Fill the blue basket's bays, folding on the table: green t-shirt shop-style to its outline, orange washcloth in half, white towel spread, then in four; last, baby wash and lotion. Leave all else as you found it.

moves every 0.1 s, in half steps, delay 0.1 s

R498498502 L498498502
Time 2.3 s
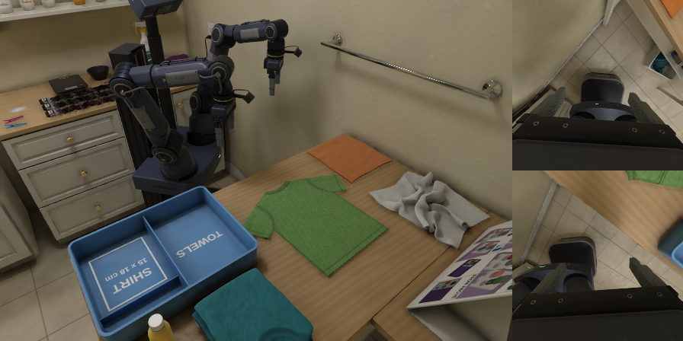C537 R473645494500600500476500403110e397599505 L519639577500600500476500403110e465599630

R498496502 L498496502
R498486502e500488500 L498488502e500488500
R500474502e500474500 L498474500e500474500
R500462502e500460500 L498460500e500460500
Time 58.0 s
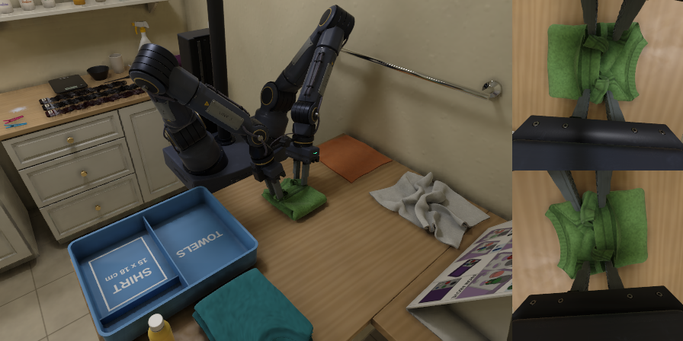C537 R515674451529595495556478420026e439567443 L535674466496595471440522577025e564565535

R478506531517498511500 L480506529517502513500
R478506529515500511500 L478506531515502511500
R478506529513498509500 L478506529513502509500
R480504529511498509500 L480504529510502507500
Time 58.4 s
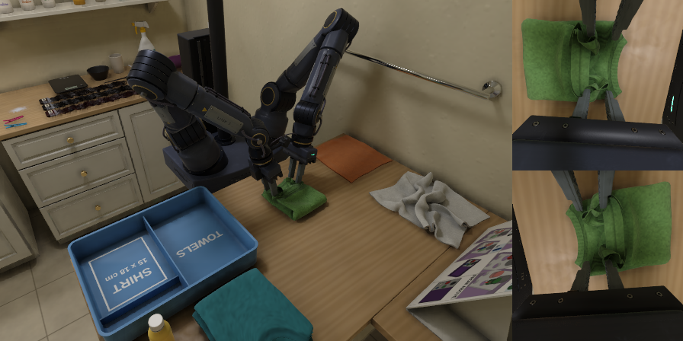C537 R511675456521597506558492419026e438570439 L531675471487597481441508580025e568568535

R480500529510498507500 L479498527510500507500
R483486523 L483486523508500506500
R489472513502500502500 L489472515
R500456500 L500456500
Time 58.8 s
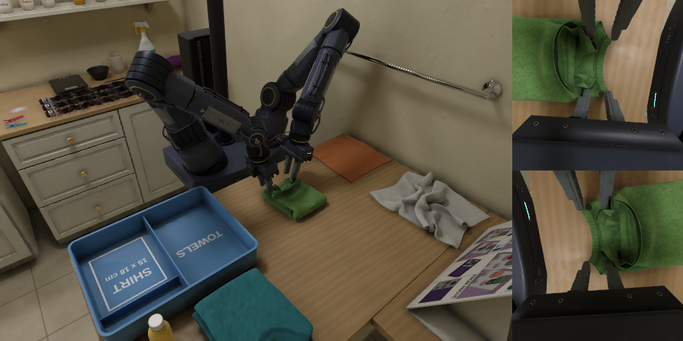C537 R507674461517598512559499419026e437570439 L527674476483598488441500581025e568568536

R513446483 L513444483
R526446465 L526446465
R534452456 L534452454
R524470467 L524470467
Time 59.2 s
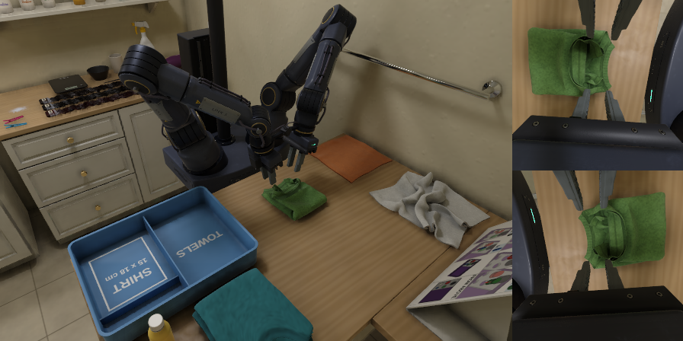C537 R512662455517598512559500419026e433568442 L532662470483598488441500581025e568567540

hold
R500496500500500500500 L500498502
hold
hold
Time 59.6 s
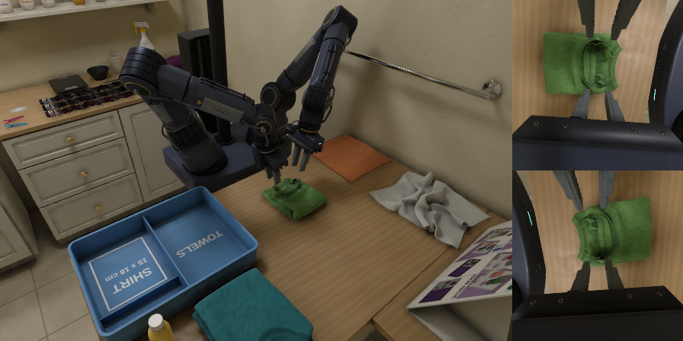C537 R513661453517598512559500419026e433569441 L533661469483598488441500581025e568567540

hold
R498500502
hold
R500500504
R500500502
hold
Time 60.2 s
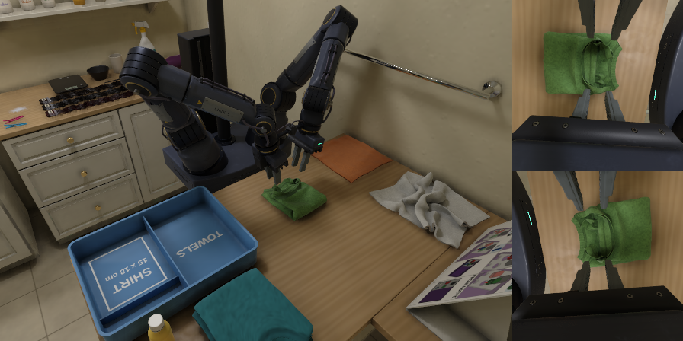C537 R513661454517598512559500419026e433569441 L533661469483598488441500581025e568567540

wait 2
R510498499498500502496 L516496499502498496500
R522496495494500506491 L532494498504494494505
R534498492494500508500 L548492497506492494500
R540502490494500508487 L554492499508492494500
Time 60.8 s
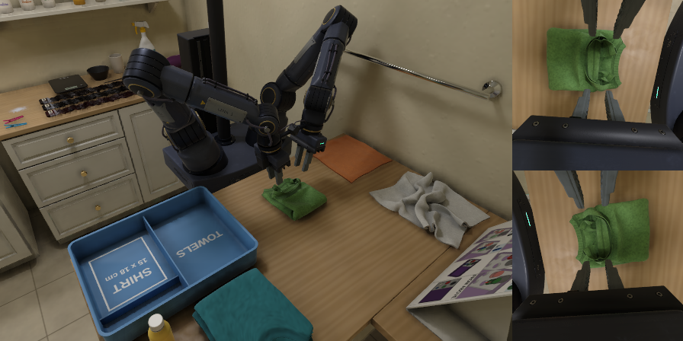C537 R515661453515598511559500419026e436569440 L536660468485598489439500580025e568567540

R544506490494500508500 L560492497508492492500
R544512492492500506496 L562490495506492492503
R542522494492500506500 L566490494506492492500
R536530494494500506500 L566488496506492492500
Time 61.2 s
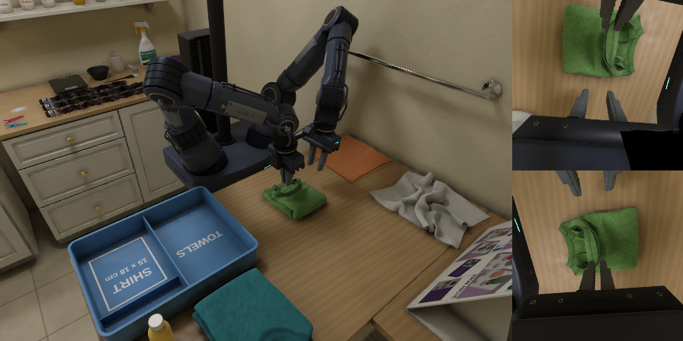C537 R524662451509599507559500419008e447573436 L548659467491599493435499576030e569567541

R528536496494500508500e553528483 L562490497506492492500
R518538499494500508492 L558490497506492492500
R510534501492500506500 L548492497508492494500
R504528504494500506500 L540492500508492494500
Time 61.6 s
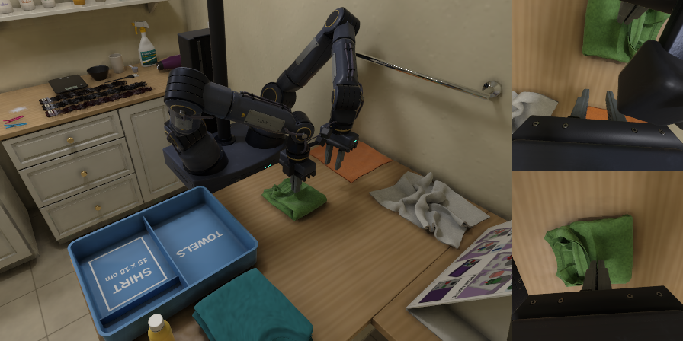C537 R530670450503600503559501419000e459578433 L562657466497600497431500572028e570568540

R493516512496500504500 L522494501504494494500
R483504523
R476498531 L498498500500500498504
R476498531
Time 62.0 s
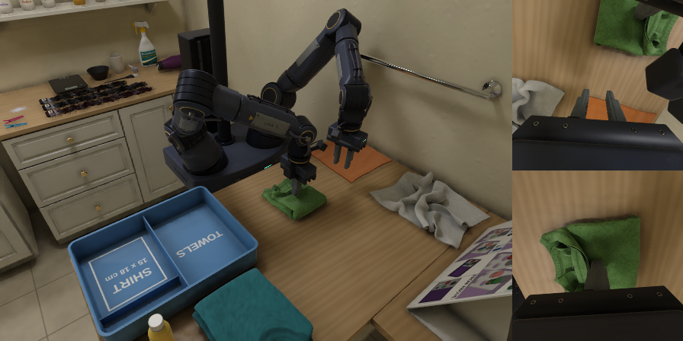C537 R530674452500600500559500419000e463578434 L568656466500600500428500569028e570569539

R476500529
R476500531
R476500533 L498498502500500500497
R476502533
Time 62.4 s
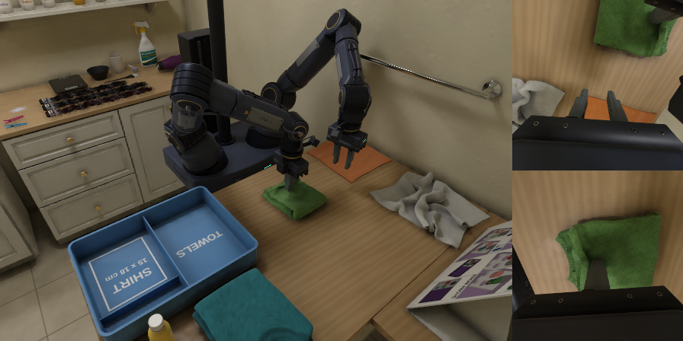C537 R525674458500600500559500419000e461576436 L567656466500600500428500569032e570569538

R476506531
R476506531
R476506533
R476502533
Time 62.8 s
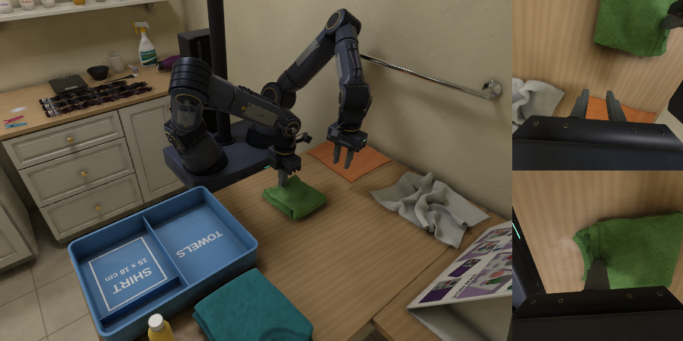C537 R520675465500600500559500419000e460573439 L567656466500600500428500569029e570569539

R478486531
R481466525500500500514e476486509
R489458513504500504509
R500458498510500507514
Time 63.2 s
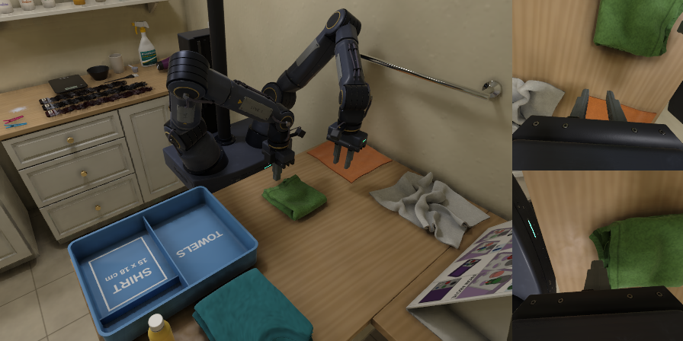C537 R516672471500600500559500419000e457571441 L567656466500600500428500569029e570569539

R511462483513500509500
R520464471513500509508
R528468460513500509500
R534476454513500509511
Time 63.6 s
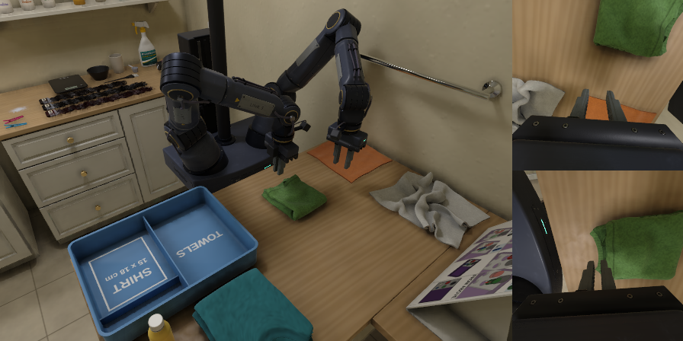C537 R518664468494600508559509420018e455572439 L567656466500600500428500569029e570569539

R537482450513500509500
R539486448513500509507
R539490446513500509500
R537492448510500507507
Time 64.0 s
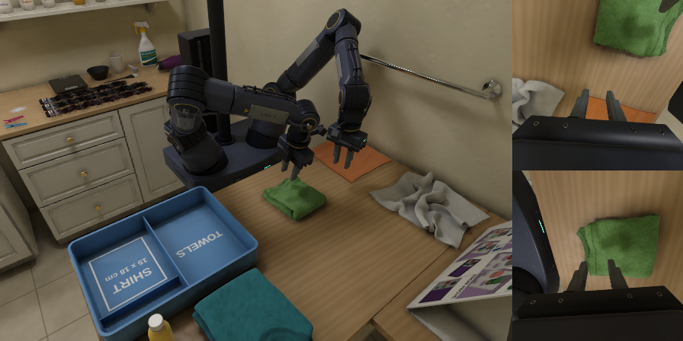C537 R526660458488598517558521421036e460578434 L567656466500600500428500569029e570569539

R535494450510500507500
R532496456510500507508
R526498465511500509500
R520498471511500509500
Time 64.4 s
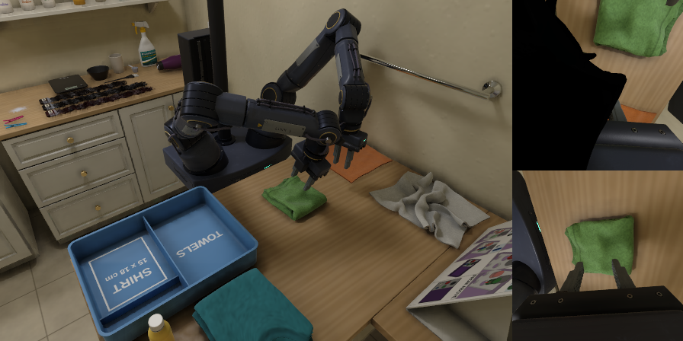C537 R533659447482595525556531424051e467585430 L567656466500600500428500569029e570569539

R511498483
hold
hold
hold
